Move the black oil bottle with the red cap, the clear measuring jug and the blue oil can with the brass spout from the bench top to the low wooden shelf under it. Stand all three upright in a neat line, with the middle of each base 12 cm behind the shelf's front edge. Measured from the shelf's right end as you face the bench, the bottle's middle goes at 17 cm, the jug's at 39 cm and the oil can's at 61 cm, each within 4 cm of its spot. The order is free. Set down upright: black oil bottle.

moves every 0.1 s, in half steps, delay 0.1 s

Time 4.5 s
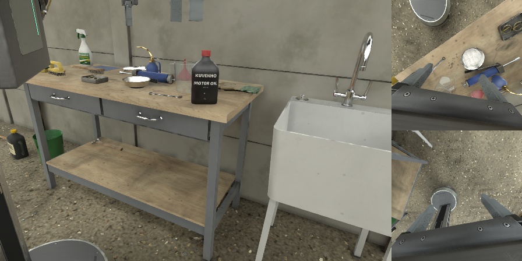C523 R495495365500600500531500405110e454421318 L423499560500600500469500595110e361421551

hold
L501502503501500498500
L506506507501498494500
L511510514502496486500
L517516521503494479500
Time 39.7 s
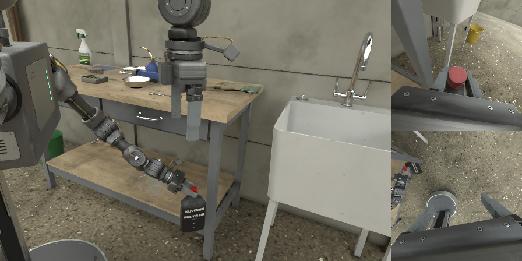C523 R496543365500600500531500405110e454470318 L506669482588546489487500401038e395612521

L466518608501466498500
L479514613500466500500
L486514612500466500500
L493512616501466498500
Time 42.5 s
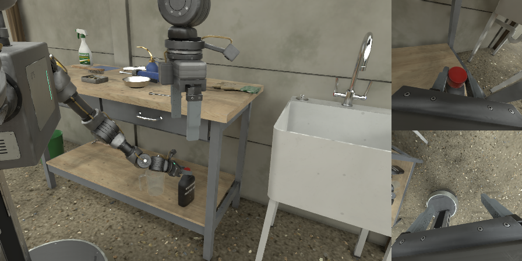C523 R496543366500600500531500405110e454470318 L497688553577546544549500413038e399612516

L498496499
hold
hold
hold
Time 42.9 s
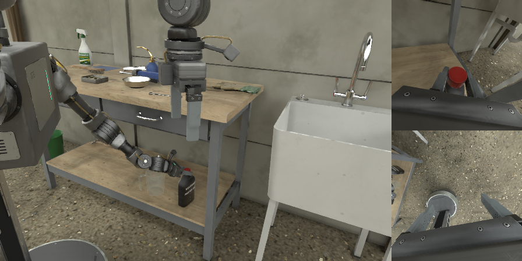C523 R496543365500600500531500405110e454470318 L497688553577546544549500413038e399612515

hold
hold
L500498500500500500540
L500498500500500500540
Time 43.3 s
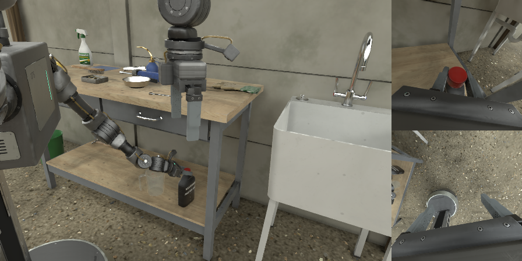C523 R496543365500600500531500405110e454470318 L497688553577546544549500413038e399612515

L498498499500498500540
L498500499500500500535
hold
L500502500500500500500
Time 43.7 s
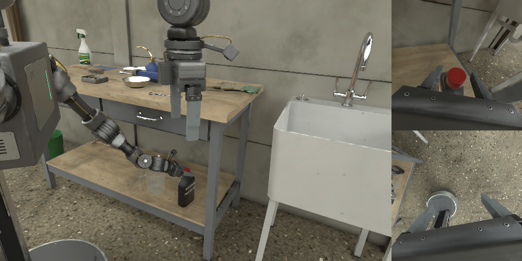C523 R495543365500600500531500405110e454470318 L497688553577546544550500413074e399612515

hold
L498500499
hold
hold
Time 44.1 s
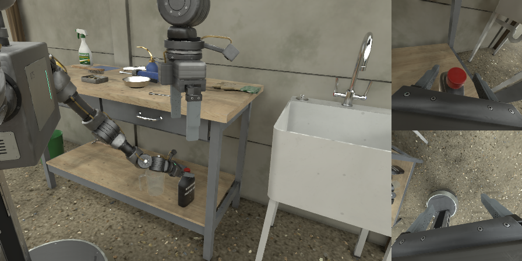C523 R496543365500600500531500405110e454470318 L497688553577546544550500413080e399612515

hold
hold
hold
L502500501
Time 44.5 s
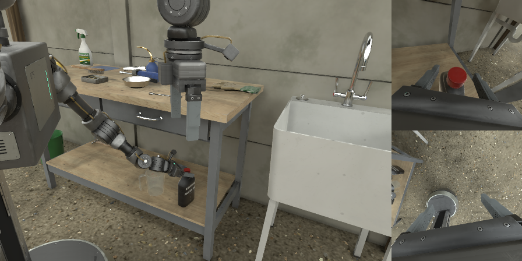C523 R495543365500600500531500405110e454470318 L497688553577546544550500413080e399612515

L502502501
hold
L500500500
hold
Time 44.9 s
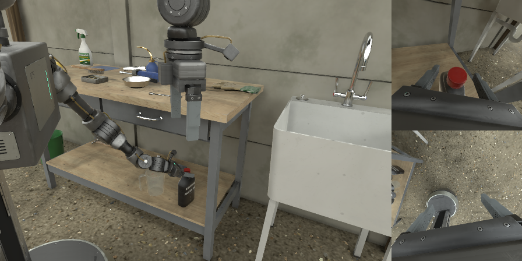C523 R496543365500600500531500405110e454470318 L497688553577546544550500413080e400612514

hold
L496498498
L492494494
L476484485
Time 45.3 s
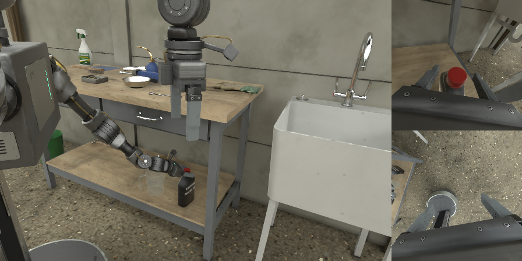C523 R496543365500600500531500405110e454470318 L497688553577546544550500413080e399612515

L456470476
L434460466
L421454457501500498500
L425452444497498503500
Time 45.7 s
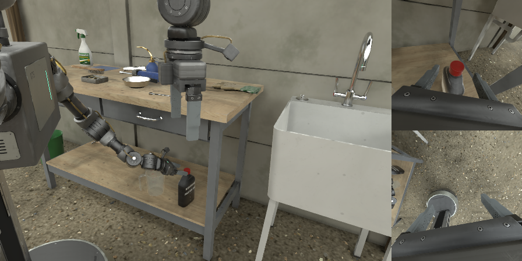C523 R495543365500600500531500405110e454470318 L486681547577546544550500413080e384614526

L439454432487494509530
L453456419480494515500
L461456412474496519500
L469454409469500519500
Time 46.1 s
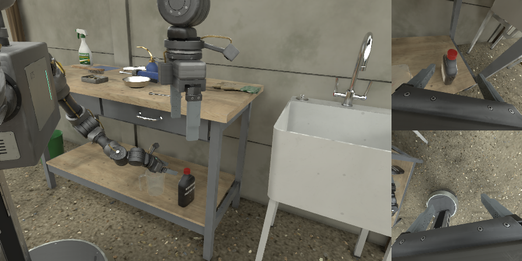C523 R495543365500600500531500405110e454470318 L473671531571557541553495415105e369613533

L473450406468506516500
L473444411468512507500
L474440413468516498500
L478430419469516490500
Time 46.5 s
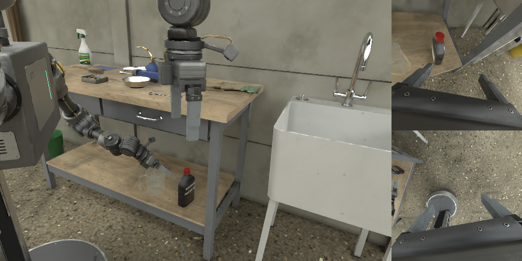C523 R496543365500600500531500405110e454470318 L466659511567570522549480415110e363613535

L481420430472514485500
L486406443475514478500
L492396459479512473500e471484520
L494392475486512469500e468484518
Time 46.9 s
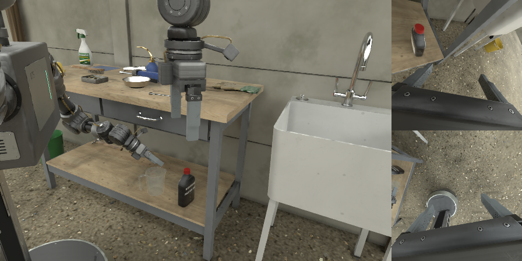C523 R496543365500600500531500405110e454470318 L462641498577563502536458416110e355611538

L492396483489512466500e463484518
L492402490492512465500
L491412496493510466500
L491422496494508469500
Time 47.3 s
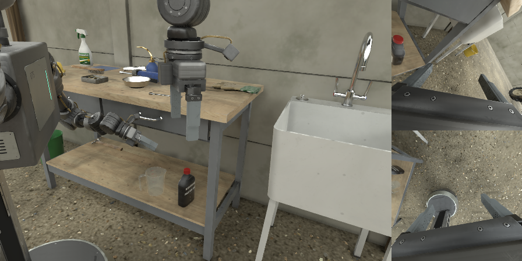C523 R495543365500600500531500405110e454470318 L460619494590543490517446418110e348607542

L493432497497506472500
L495444498497506477500
L496454500498504481500
L496464500500502487500
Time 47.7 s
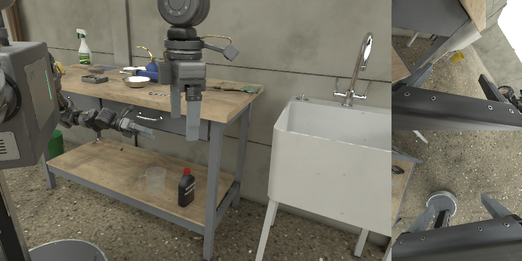C523 R495543365500600500531500405110e454470318 L458605494596525485503442419110e342605543

L496472500501502489500
L496482498500502491500
hold
hold
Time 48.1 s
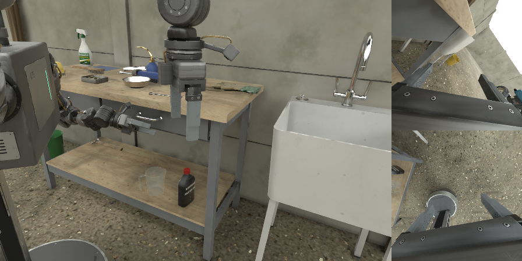C523 R495543365500600500531500405110e454470318 L457600493597518483497441419110e340605543

hold
R500494500 L500496500
R500484500e500484500 L500484500e502484501
R500470500e500470500 L500470500e502468501
R500458500e500460500 L500458500e502458501
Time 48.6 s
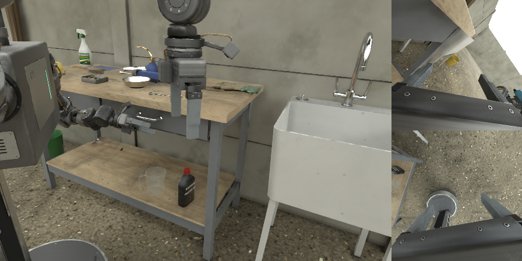C523 R496542365500600500531500405110e454468319 L458598494597518483497441419110e340604543

R498450499e497456501 L500450500e505458502
R500450500e497454503 L500450500e505458502
R500458500e500458500 L500460500e502460501
R500464500e501462498 L500464500e500460500
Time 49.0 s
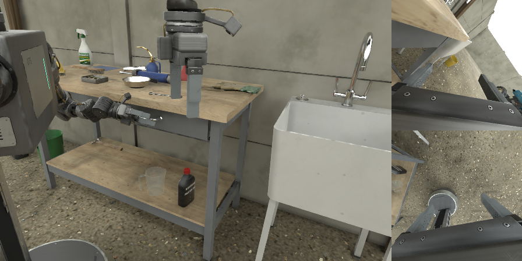C523 R495531365500600500531500405110e453459319 L458588493597518483497441419110e341595544

R500462500e501460498 L500462500e500460500
R500460500e500460500 L500460500e500460500
R500458500e500460500 L500460500e500460500
R500458500e500458500 L500458500e500460500
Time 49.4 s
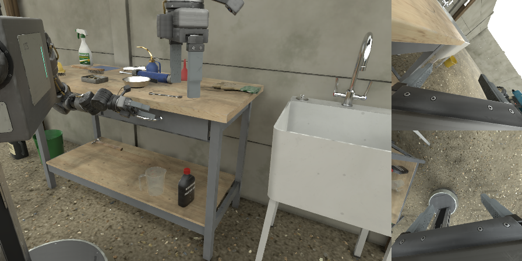C523 R495523365500600500531500405110e453450319 L458580493597518483497441419110e341586544

R500460500e500460500 L500460500e501460498
R500462500e501462498 L500462500e499462497
R500464500e501462498 L500464500e499460497
R500470500e503464497 L498470499e495462496
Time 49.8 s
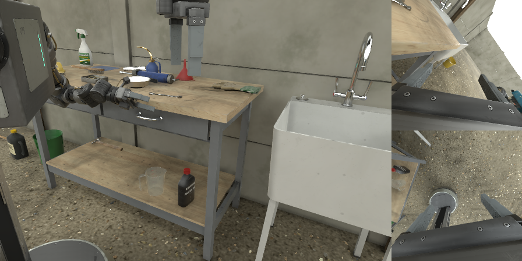C523 R495514365500600500531500405110e453441319 L458571493597518483497441419110e341577544

R500484500e503476497 L498484499e495474496
Re503492499 L500494500
hold
R500498500
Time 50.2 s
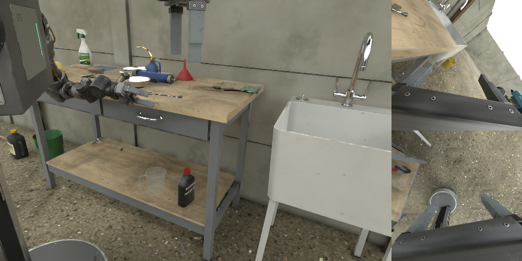C523 R495510365500600500531500405110e454436318 L457567493597518483497441419110e340571543

hold
hold
L501488512503500499500
L504478524505500498500
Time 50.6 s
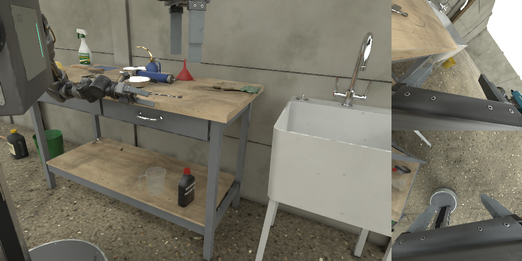C523 R495510365500600500531500405110e454436318 L458567493597518483497441419110e340571543

L508466545509500495500
L507456567512500497500
L503454589513496501500
L502458602513492506500
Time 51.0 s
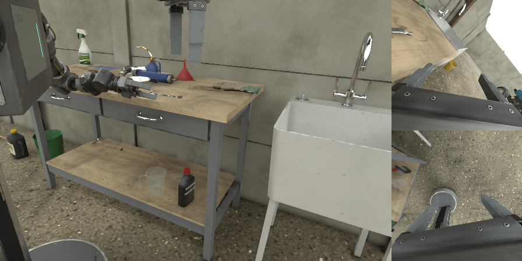C523 R496510365500600500531500405110e454436318 L459560503597517485496447416110e341562553

L499468607512488512500
L493476611510486518500
L488482613509482519500
L486486612510478522500
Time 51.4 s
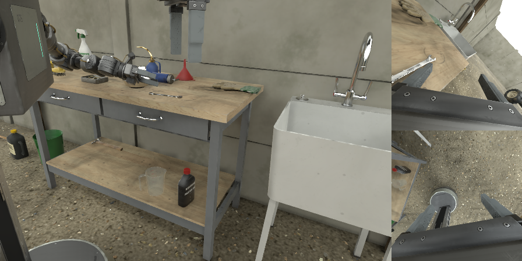C523 R495510365500600500531500405110e454436318 L459553526596526494507454411110e339535569

L483490613509476524500
L481492614507476523500
L479494613507474523500
L474494614507474523500
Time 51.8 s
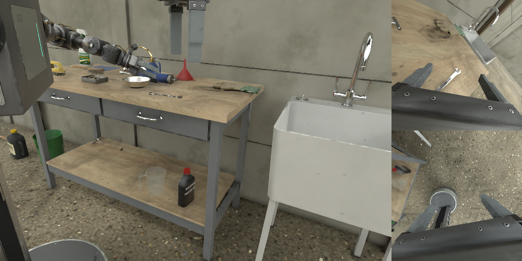C523 R495510365500600500531500405110e454436318 L455550551590541512528463412110e336512574

L472492615507474523500
L470492614507474523500
L466494612505474522500
L465492609503474521500
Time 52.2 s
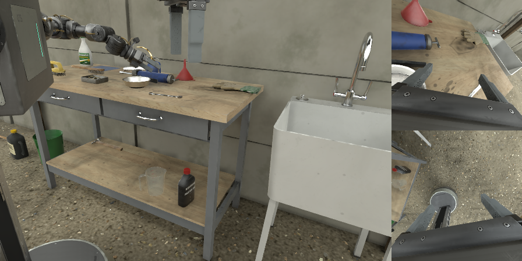C523 R495510365500600500531500405110e454436318 L450549576578554531550474418110e335504575

L462492608504474520500
L460492607504476520500
L458492606502478519500
L456492605502478519500
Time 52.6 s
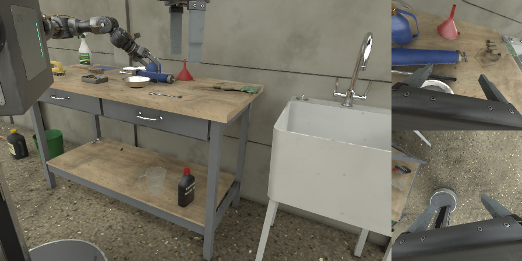C523 R495510365500600500531500405110e454436318 L442547599563563546568485428110e336504575

L457492599504478515500
L460492592503480512500
L463492582502484510500
L468494571503488508500
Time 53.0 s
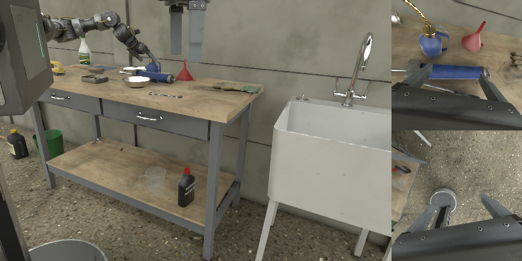C523 R495510365500600500531500405110e454436318 L432544621547569555580494440110e340507575

L473496558503490508500
L479496545504492506500
L483496536503494503500
L486498526501494503500
